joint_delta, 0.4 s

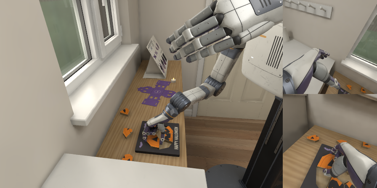R joints 5 13 -33 104 -9 -65 68, 511 -76 749, 16 33 -93, 92 -39 2, 37, tips 15 12 125, 15 85 126, 6 43 69, -10 41 62, -21 39 56. L joints 74 58 -30 136 67 -90 106, 473 171 1268, 38 -66 -65, -89 -44 -8, 96, tips 15 12 123, 21 -106 124, 4 -106 125, -13 -107 122, -28 -104 102. Torso joints 710. Base. Camera 627 504 1355, -11 -85 -51, -99 15 -5

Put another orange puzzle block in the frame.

R504500502518505479493512t500489500i500509500m500500502r500500502l500500502 B500500500
